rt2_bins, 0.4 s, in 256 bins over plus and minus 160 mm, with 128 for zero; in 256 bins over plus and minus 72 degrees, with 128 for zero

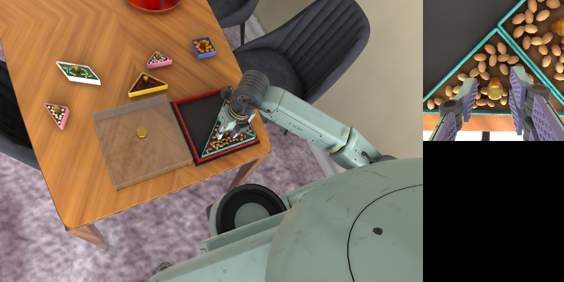R 503 -128 799, 0 0 -100, 12 -99 0, 35. Base. Camera 236 164 1544, 30 -29 -91, -31 -93 19

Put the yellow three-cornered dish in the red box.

0 128 128 137 128 128 128 181 128 128 128
